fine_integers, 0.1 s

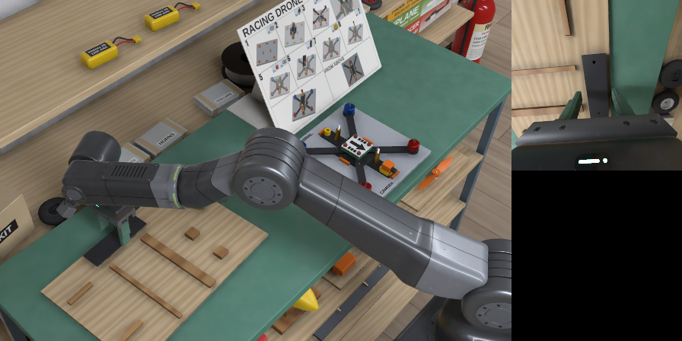R 734 313 906, 0 0 -100, 99 11 0, 56. Base. Camera -73 733 2004, 47 -50 -73, -72 -70 1
73388,31346,90627,20959,23379,5,5576,0,0,0

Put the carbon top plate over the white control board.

73421,31227,88705,20949,23398,17,5576,11,17,-1
